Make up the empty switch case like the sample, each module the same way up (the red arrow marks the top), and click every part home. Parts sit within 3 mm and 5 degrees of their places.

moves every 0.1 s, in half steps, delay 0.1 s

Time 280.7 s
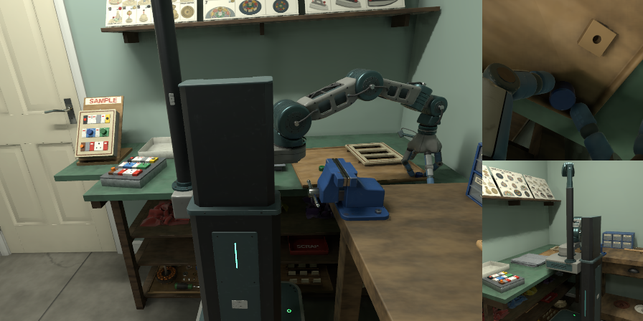C522 R666625519500600500597500477029t500477658i624500638m500524658r376500638e599537506

Rt500506497i500500501m500492496
Rt500515492i495500504m500478488r503500503
Rt500520488i493500506m500470481r507500506
Rt500517490i493500506m500473484r507500506
Rt500518490i493500505m500471482r507500505
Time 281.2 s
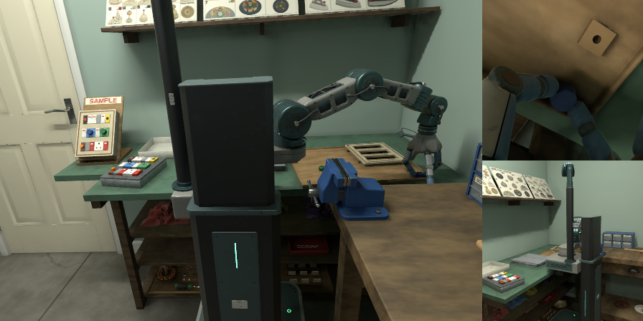C522 R666625519500600500597500477021t500481657i620500642m500521657r379500641e599537506

Rt500519489i493500505m500468480r507500505
Rt500520488i493500505m500466478r507500505
R500498500t500521488i493500505r507500505
R500488500i493500505m500466477r507500505
R500474500i493500504m500465477r507500504
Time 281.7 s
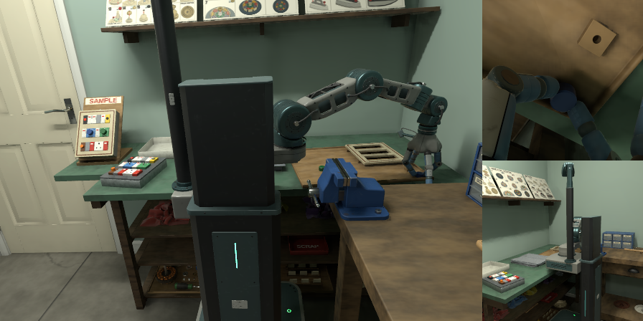C522 R666625519500600500597500477020t500482656i609500650m500521657r391500650e598536506

R498460499r506500504e491482492
R495446504e487474495
R479428516500498500500i496500502r504500502e475452499
R455424537500492500500i496500502r500500499
R429450558500486500500
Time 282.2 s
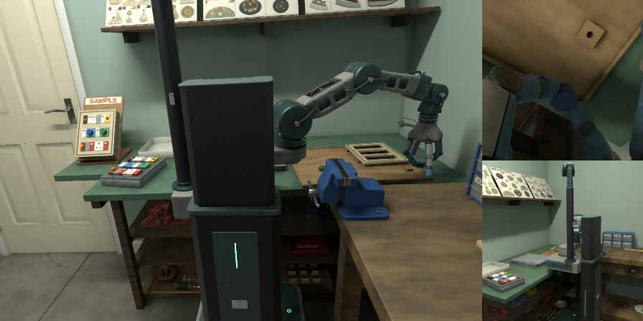C522 R663610522501600500598499479020t500482656i601500654m500521657r398500654e593525506

R411480573500484500500i497500501m500465476r502500501
R401496581499482502500r505500503
R400498580499482502500
R401500579499482502500
R401500581501482503500
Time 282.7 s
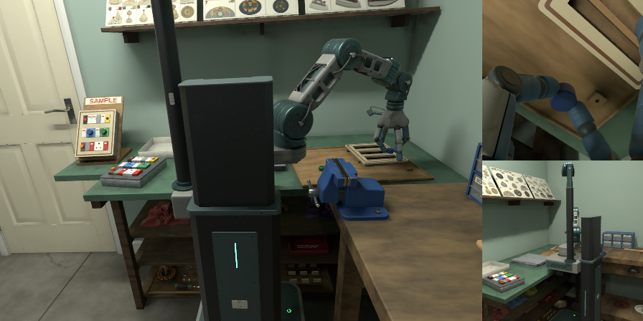C522 R640606540501600500600499493020t500482656i598500656m500521657r401500656e579511513

R400500580501482503500
R399498578499482502500e451478525
R397498574500482500500
R393500567502482501500
R389500563501482503500
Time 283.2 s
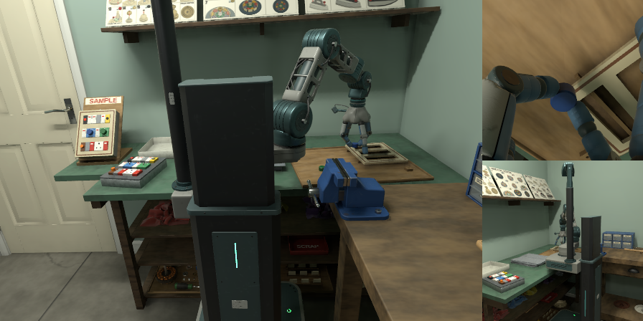C522 R610606563501600500599499512020t500482656i598500656m500521657r402500656e562503521

R386500556499482502500
R385500551499482502500
R382498547499482502500
R381498544502482501500
R379500540502482501500
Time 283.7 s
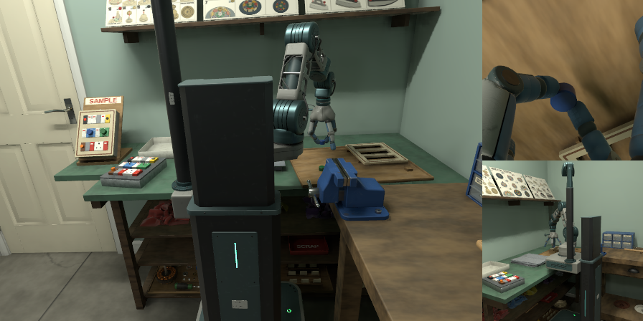C522 R582606576501600500596499527020t500482656i598500656m500521657r402500656e551499526

R378500538499482502500e458494512
R378500535499482502500
R377500528499482502500
R375500524500482500500t500520489m500464475r499500499
R374500521500482500500
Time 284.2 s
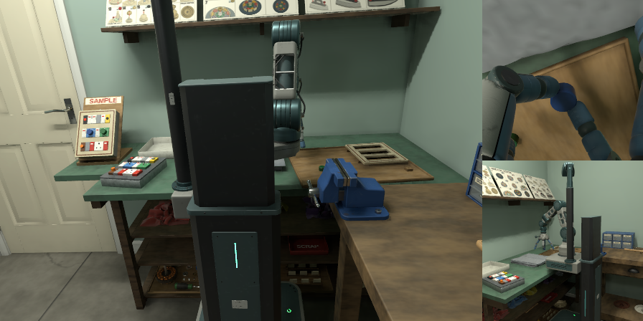C522 R545606586501600500590499544020t500482656i598500656m500521657r402500656e535496530

R374498517499482502500
R374500514499480502500r501500500
R373500511501480503500
R372500509501482503500
R374500505500482500500
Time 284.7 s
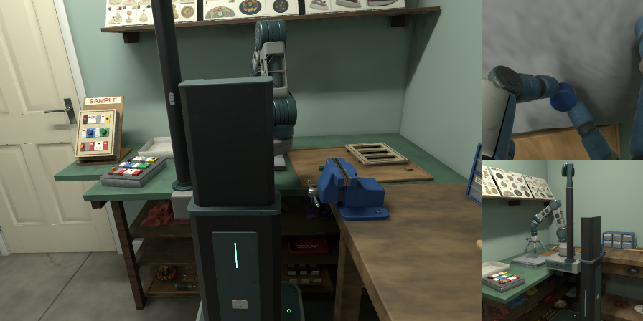C522 R510606590501600500581499559020t500482656i598500656m500520657r403500656e523495536

R373500502500482500500
R372500501499482502500e452510527
R374500498499482502500e446512529
R376500494500482500500
R371500494502482501500
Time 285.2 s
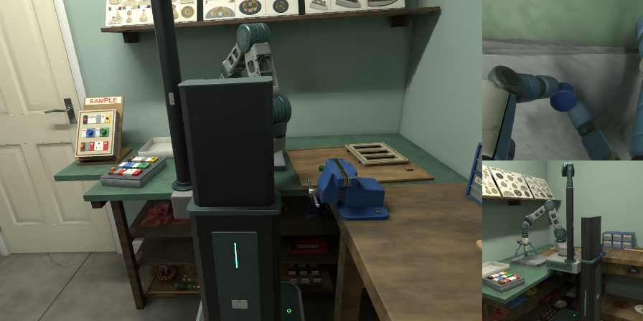C522 R476606590501600500570500572020t500482656i598500656m500520657r403500656e507497544

R373500488501482503500
R376500483499482502500
R374500482500482500500
R375500480500482500500
R376500474501482503500
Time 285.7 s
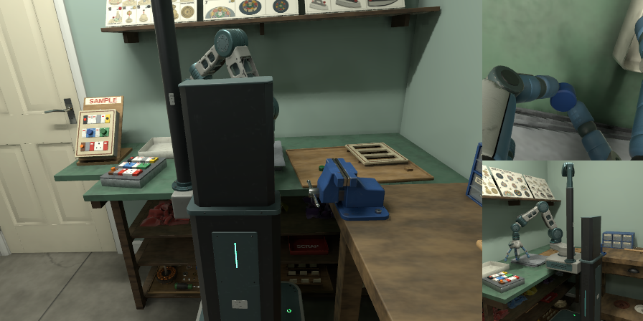C522 R441606586501600500557499582020t500482656i598500656m500520657r403500656e485501550

R378500468501482503500
R378500463500482500500
R380500460500482500500
R382500456501482503500
R384500453501482503500e420532490
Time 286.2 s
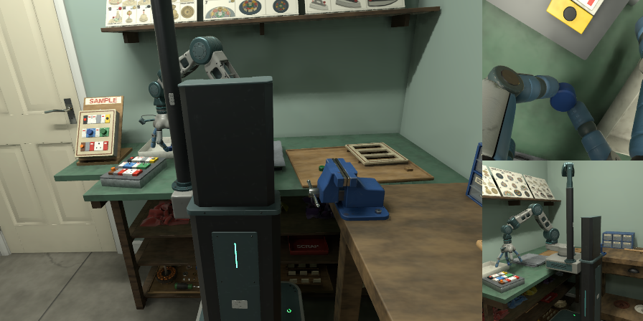C522 R411606577501600500543500590020t500482656i598500656m500520657r403500656e467505550

R382500452502482501500
R386502454502482501500
R394502456499484502500
R418508466499486502500
R446514478502490501500
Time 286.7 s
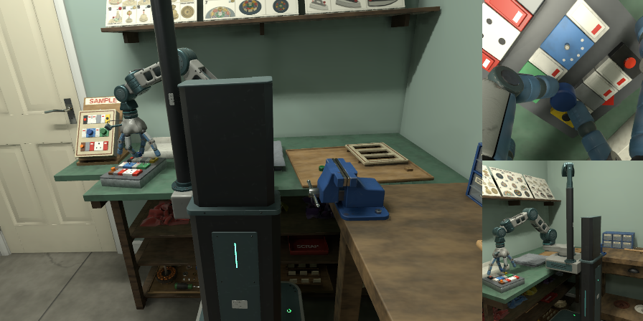C522 R377606563501600500527500596020t500482656i598500656m500520657r403500656e440516546

R474514489
R492510498
R501504503499500502500
hold
hold
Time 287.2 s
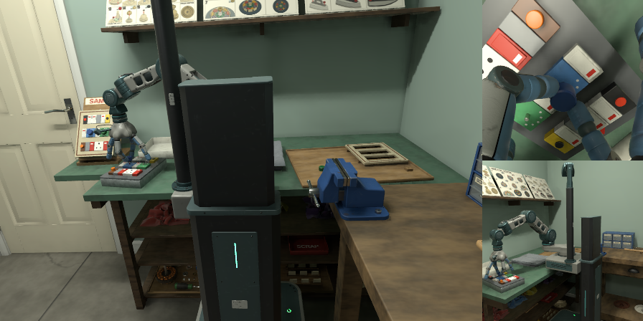C522 R372609562501600500523500597020t500482656i598500656m500520657r403500656e437518545

hold
R501504498500500504500
R499510497499498509500
R501512498
R501514498501500503500
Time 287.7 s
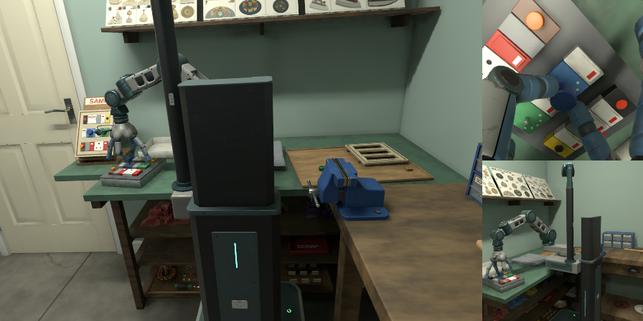C522 R372610561498600500523501597020t500482656i598500656m500520657r403500656e438517546

R500514500
R500510500
R500506500t500520489m500464474
hold
hold
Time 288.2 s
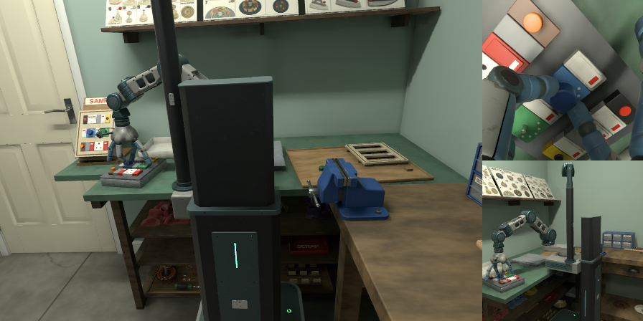C522 R372613561497600500523501597020t500481656i598500656m500520657r403500656e438518546

hold
Rt500511495m500480489
Rt500501500m500501500
Rt500498500m500502500
Rt500496499m500504500
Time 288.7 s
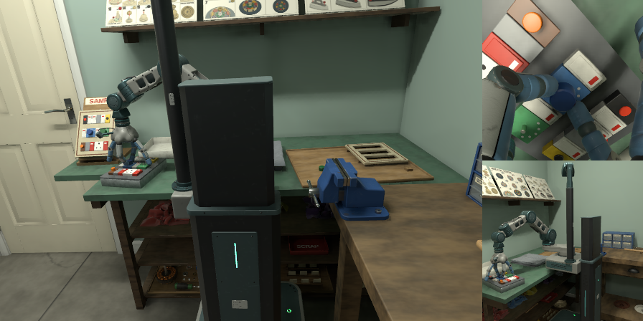C522 R372613561497600500523501597023t500480657i598500656m500522657r403500656e438518546

Rt500496499m500503499
Rm500502500
Rt500497500i510500495r490500495
Rt500497501i518500490m500502501r482500490
R502488501i518500489r482500489
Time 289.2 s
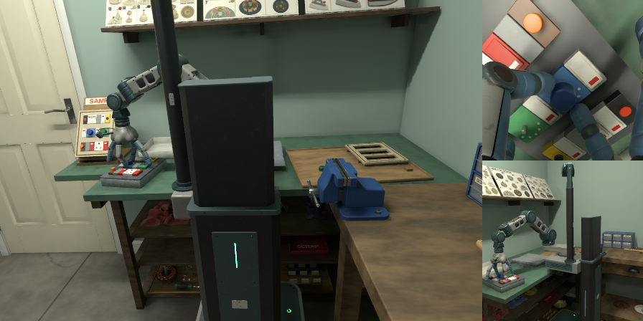C522 R372613561497600500523501597032t500475656i603500653m500525657r398500654e438518546

R502470504i514500490r484500489
R504466516i509500492r489500491
R509482536i507500494m500501500
R508500537i505500496r496500496
R505510519t500499500
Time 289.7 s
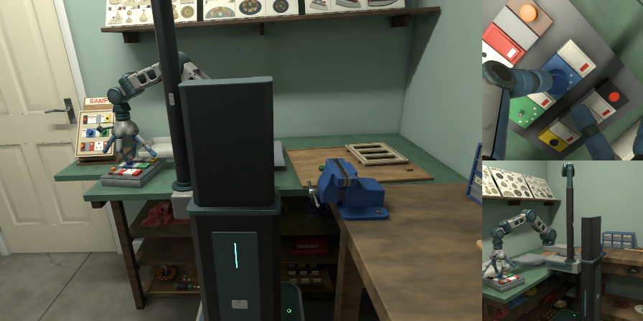C522 R373608565496600500523501597035t500473657i621500641m500527657r378500640e440516547

R501516503
R501520498
R500520500t500499501
hold
R501516503t500497502
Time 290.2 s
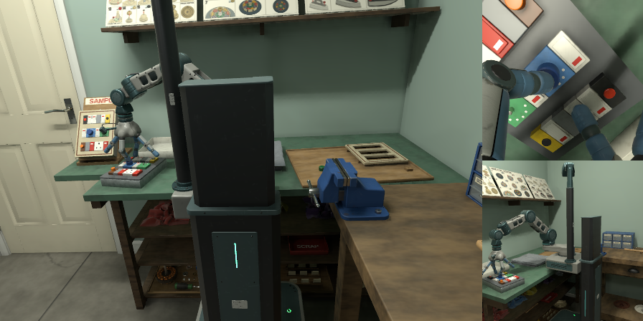C522 R373610567496600499523502597033t500475656i624500638m500527657r376500639e439517549

Rt500496503
Rt500495503
R502506504t500480503m500513500
R504490505t500474502m500516500
R522478510t500473501
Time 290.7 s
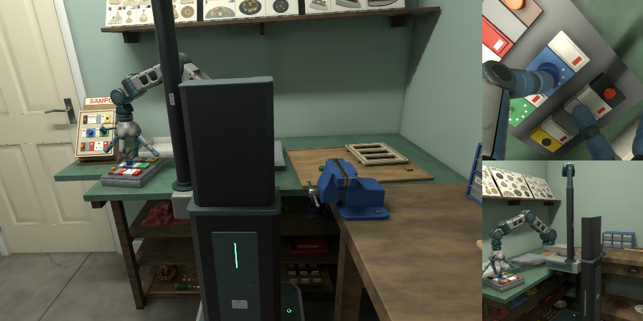C522 R374610568496600499523502597047t500467657i624500638m500533657r376500639e440517549

R555474525t500489500
R589482543t500504499
R604492552t500508499e579476519
R609498552499500497500t500507499e582480518
R613500552t500503500
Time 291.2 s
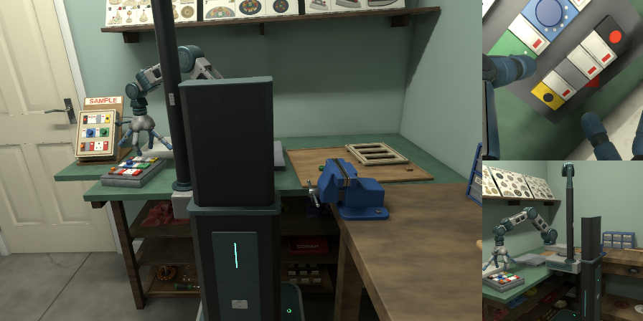C522 R393605578496600500523501597070t500455657i624500638m500543657r376500639e458510552

R614500551
R616500547
R617498541
R619498535
R620500529
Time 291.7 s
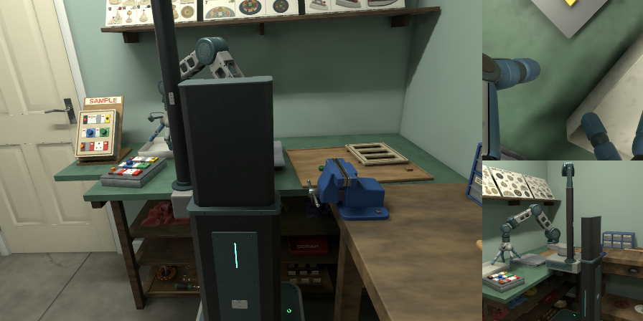C522 R425605590497600500523501597068t500457657i624500638m500543657r376500639e480504554

R620500524
R623500519
R624500514
R623500507499500497500
R624500503
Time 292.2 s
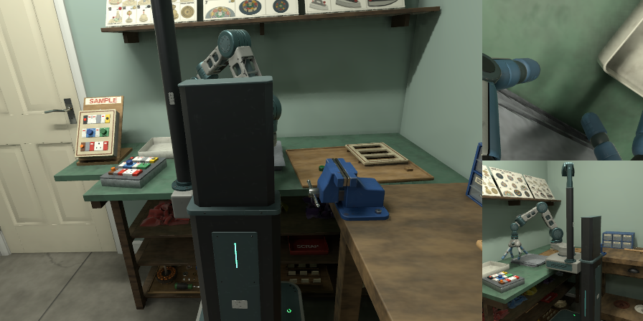C522 R458605596497600500523501597068t500457657i624500638m500543657r376500639e501499550

R623500496
R624500489
R623500484e567494461
R622500481e564496458
R622500474
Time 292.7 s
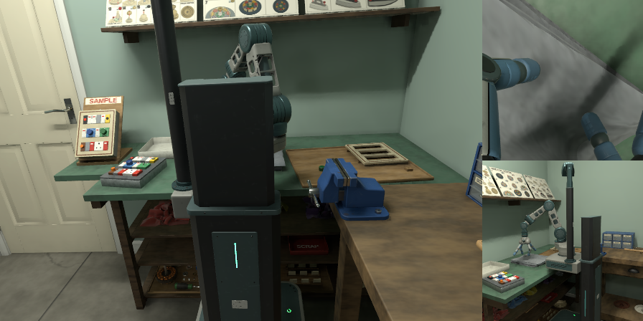C522 R488605594497600500523500597068t500457657i624500638m500543657r376500639e516497542

R618500469
R616500464499500497500
R617500459
R615500454
R613500450
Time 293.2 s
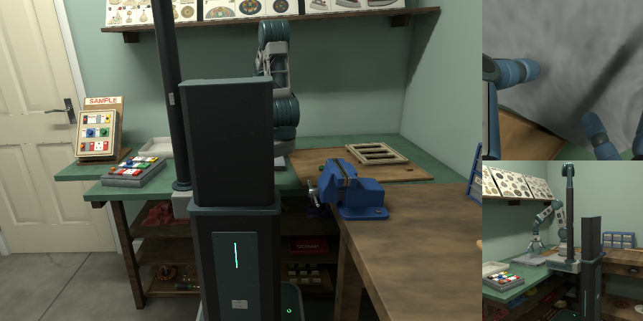C522 R521605585498600500522500597068t500457657i624500638m500543657r376500639e530495529

R611500445
R607500440499502497500
R604500433
R601500430
R599500426
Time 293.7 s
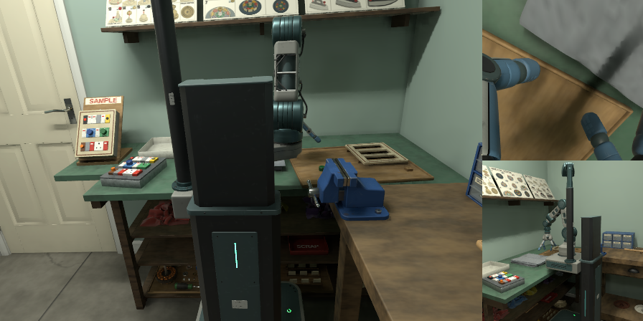C522 R551605570499600500523500597068t500457657i624500638m500543657r376500639e539494516

R597500422
R587512426e529504462
R576534433
R553552452
R527558478
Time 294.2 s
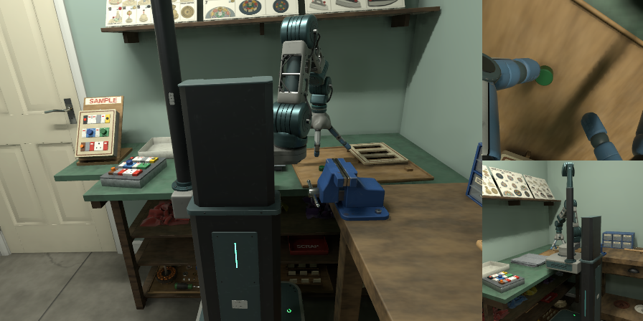C522 R576609550499600500523500597068t500457657i624500638m500543657r376500639e547495506

R506546494
R500524500
R499508502501500498500
hold
hold
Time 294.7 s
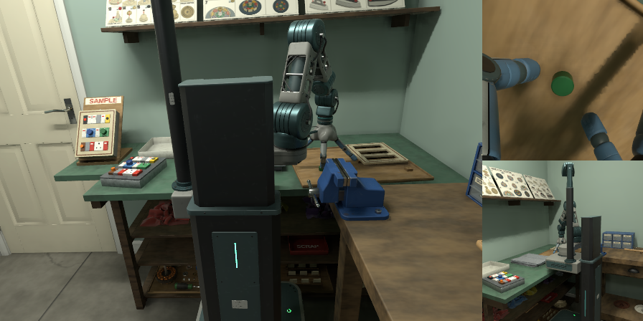C522 R580619547499600500523500597068t500457657i624500638m500543657r376500639e553498510

hold
R498518499t500511500m500489500
R499534497498500499500
R499530497t500512500m500489500
R500518500t500512500m500488500
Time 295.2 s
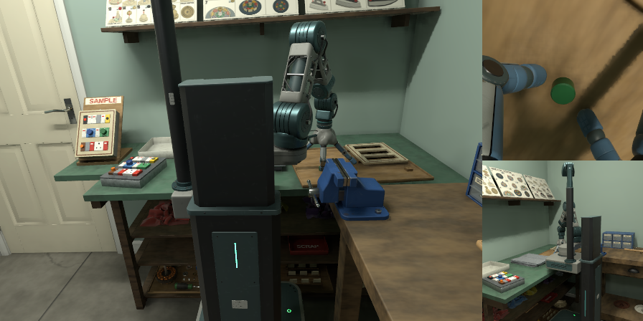C522 R579624547500600499523501597047t500468657i624500638m500533657r376500639e555499514

Rt500512500m500489500
Rt500510500m500488500
R500500500t500506497i499500501m500490496r501500500
Rt500501500i500500499m500499500r500500499
Rt500509496i499500501m500487494r502500502
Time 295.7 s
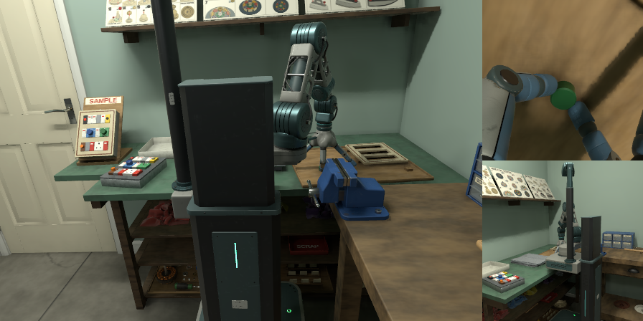C522 R579625547500600500523500597024t500479657i623500639m500522657r377500639e555500515

Rt500518491i495500504m500475486r504500503
R499498502t500526485i493500506m500463475r506500505
R499488502t500524485r507500505
R500476500t500523486i493500505r507500505
R498460499i493500505r507500505
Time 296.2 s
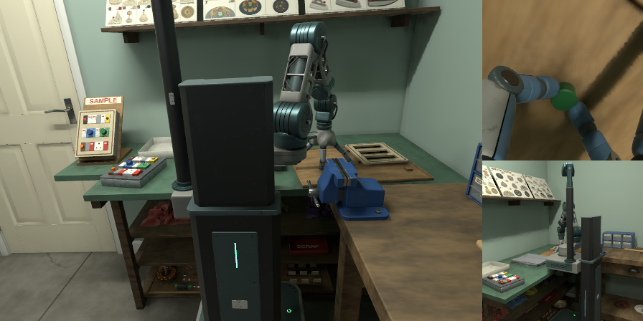C522 R579622547500600500523500597020t500482656i616500645m500521657r384500645e554499513

R497448501i493500505m500463474r507500505
R485430514i493500505r507500504
R467422529500500500500i493500505m500462473r507500504
R438444550i493500504r506500504
R417474567
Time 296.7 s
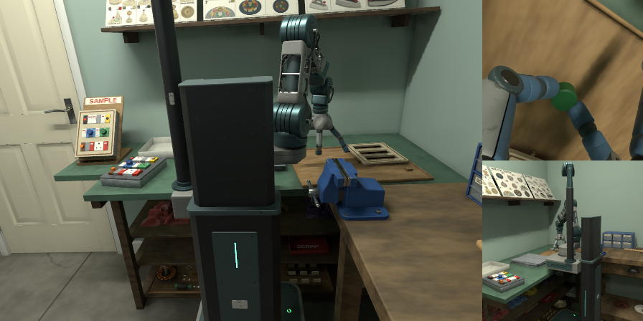C522 R574606551501600500523499597020t500482656i607500651m500521657r394500650e546494505

R404494576i496500502r504500503
R401500574i495500502r506500503
R397500569i495500502r506500503
R394500566
R393500560
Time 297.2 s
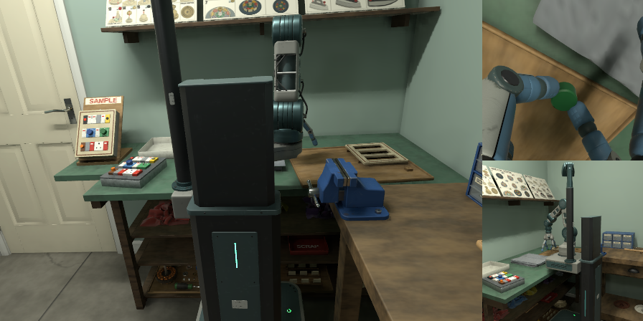C522 R545605572501600499523500597020t500482656i598500655m500521657r401500655e537493517

R390500554e475504543
R387500547
R386500540
R384500536
R381500533
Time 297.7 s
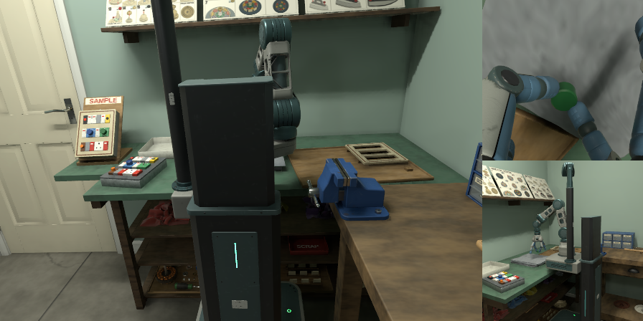C522 R514605584501600499523500597020t500482656i598500655m500521657r402500656e527494530

R381500525
R379500520
R379500513
R378500507
R378500503
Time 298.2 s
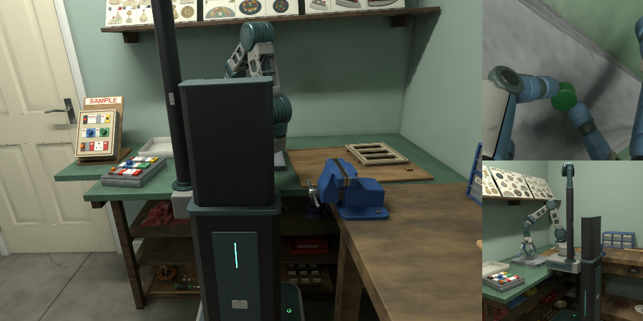C522 R484605589501600499523500597020t500482656i598500655m500521657r402500656e515496539

R379500497
R379500489
R379500485e435514520
R380500479e435518515
R383498471
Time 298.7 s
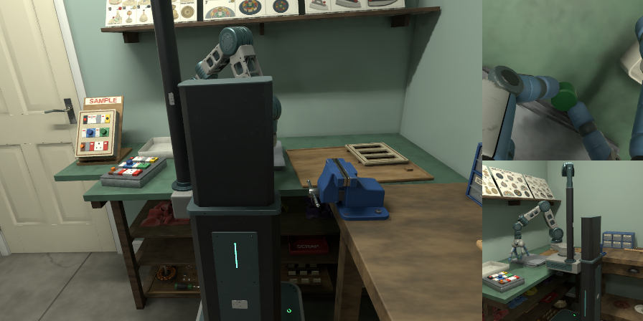C522 R447605585501600499523500597020t500482656i598500655m500521657r402500656e493499548

R383498466
R384500460
R387502455
R390500450
R391500445
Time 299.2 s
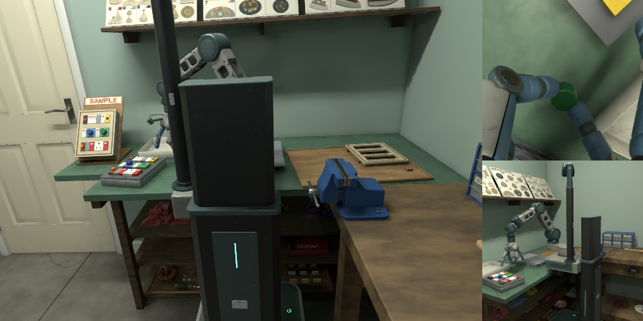C522 R419605575501600500523500597020t500482656i598500655m500521657r402500656e477502548

R393500442
R398500440
R408502444
R432512458t500522487m500461472
R457522475
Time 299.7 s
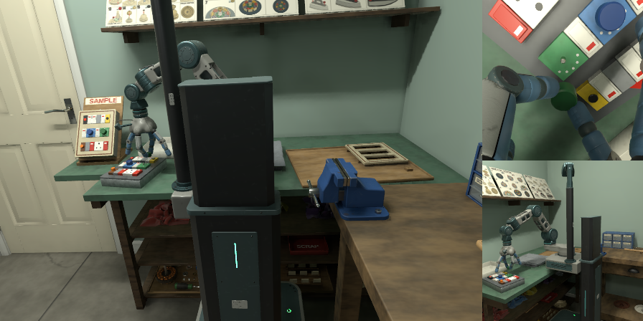C522 R392605560501600500523500597020t500482656i598500655m500521657r402500656e456507545

R480518491
R495510497
hold
hold
hold
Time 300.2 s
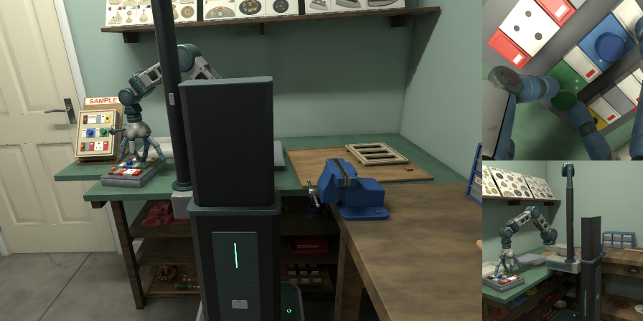C522 R388609558500600500523500597020t500482656i598500655m500521657r402500656e450510544

R501504498500500504500
R502508497499500509500
R502512497
R501514498
R498514499
